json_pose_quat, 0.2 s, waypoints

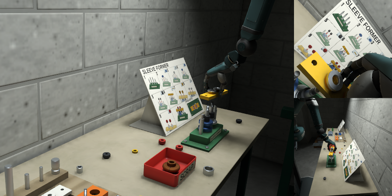R 450 -195 192, -4 -13 -99, 96 -30 0, 35, tips 16 22 125, 24 73 125, 6 73 125. Base. Camera 268 1162 555, 32 -90 -29, -93 -35 6
{"arm": {"position": [0.450, -0.195, 0.192], "rotation": [0.041, 0.803, 0.592, -0.055], "gripper": 0.035, "thumb": [0.016, 0.022, 0.125], "index": [0.024, 0.073, 0.125], "middle": [0.006, 0.073, 0.125]}, "base": [0.000, 0.000, 0.000]}

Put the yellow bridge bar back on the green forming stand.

{"arm": {"position": [0.456, -0.155, 0.192], "rotation": [0.040, 0.798, 0.599, -0.053], "gripper": 0.021, "thumb": [0.019, 0.060, 0.109], "index": [0.022, 0.052, 0.119], "middle": [0.005, 0.053, 0.118]}}
